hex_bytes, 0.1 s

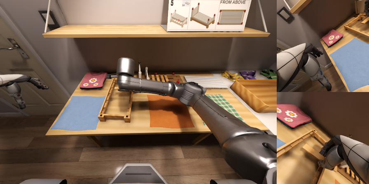R -81 419 467, 1 100 0, -11 0 99, 17, tips 16 33 134, 24 67 135, 7 67 135, -11 65 131. L -492 326 297, 0 100 0, 0 0 -100, 104, tips 9 10 133, 25 -112 135, 6 -113 135, -11 -113 131. Base. Head 0 45. Camera 1286, 0 71 70, 100 0 0

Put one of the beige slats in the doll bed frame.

8558E880F818818878FA3800800800800800800800800800800800800800800800800800800000800800800800800800800800800800800800800800800800800
